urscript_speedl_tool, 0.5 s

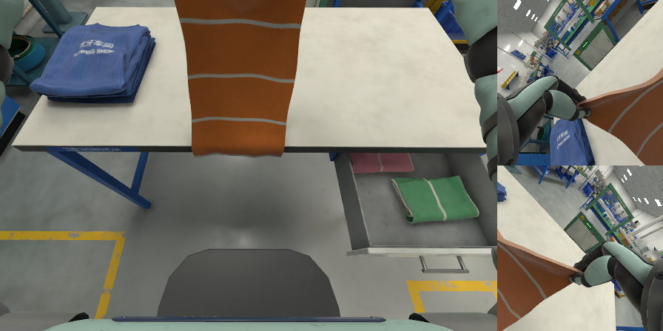R 98 153 462, 0 100 8, 0 -8 100, 0, tips 13 29 106, 19 41 105, 4 42 106. L -122 153 462, 0 100 9, 0 9 -100, 0, tips 13 -31 105, 20 -42 105, 3 -38 104. Base. Head 0 53. Camera 1297, 0 89 45, 100 0 0

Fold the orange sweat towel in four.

speedl(in_tool([-0.001, 0.086, 0.057, -0.05, 0.00, 0.00]), a=5) # right
rq_move(255) # right
set_thumb([0.000, 0.000, 0.000]) # right
set_index([0.000, 0.000, 0.000]) # right
set_middle([0.000, 0.000, 0.000]) # right
speedl(in_tool([0.001, -0.086, 0.058, 0.05, 0.00, 0.00]), a=5) # left
rq_move(255) # left
set_thumb([0.000, 0.000, 0.000]) # left
set_index([0.000, 0.000, 0.000]) # left
set_middle([0.000, 0.000, 0.000]) # left
set_base([0.000, 0.000, 0.000])
set_head([0.00, 0.00])
